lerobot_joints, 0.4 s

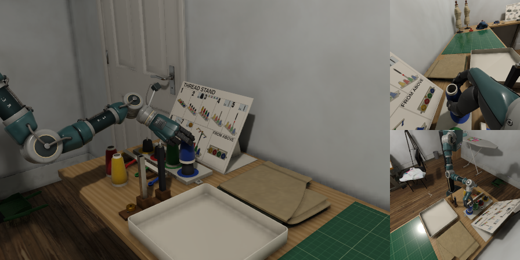R joints 11 24 16 85 -28 -72 121, 519 -582 933, 63 -36 -69, -49 -87 0, 35, tips 15 21 124, 24 69 125, 6 73 125, -10 43 56, -22 42 51. Torso joints 806. Base. Camera -473 -1095 1384, 84 41 -35, 43 -90 -2
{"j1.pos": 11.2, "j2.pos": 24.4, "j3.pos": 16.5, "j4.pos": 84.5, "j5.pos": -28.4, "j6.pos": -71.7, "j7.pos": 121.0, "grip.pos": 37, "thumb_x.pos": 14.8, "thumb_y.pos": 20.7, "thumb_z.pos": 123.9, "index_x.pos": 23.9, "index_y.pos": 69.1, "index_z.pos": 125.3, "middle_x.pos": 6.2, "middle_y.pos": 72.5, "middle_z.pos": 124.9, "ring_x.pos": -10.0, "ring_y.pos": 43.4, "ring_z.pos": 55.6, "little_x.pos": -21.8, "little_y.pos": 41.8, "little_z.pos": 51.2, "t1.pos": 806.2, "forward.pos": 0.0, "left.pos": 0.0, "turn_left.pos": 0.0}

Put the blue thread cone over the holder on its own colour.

{"j1.pos": 10.9, "j2.pos": 22.6, "j3.pos": 16.0, "j4.pos": 77.8, "j5.pos": -31.6, "j6.pos": -65.7, "j7.pos": 125.8, "grip.pos": 21, "thumb_x.pos": 16.7, "thumb_y.pos": 40.1, "thumb_z.pos": 119.1, "index_x.pos": 22.8, "index_y.pos": 59.9, "index_z.pos": 123.0, "middle_x.pos": 6.0, "middle_y.pos": 62.0, "middle_z.pos": 121.4, "ring_x.pos": -10.3, "ring_y.pos": 42.9, "ring_z.pos": 55.8, "little_x.pos": -21.1, "little_y.pos": 41.0, "little_z.pos": 51.9, "t1.pos": 806.3, "forward.pos": 0.0, "left.pos": 0.0, "turn_left.pos": 0.0}
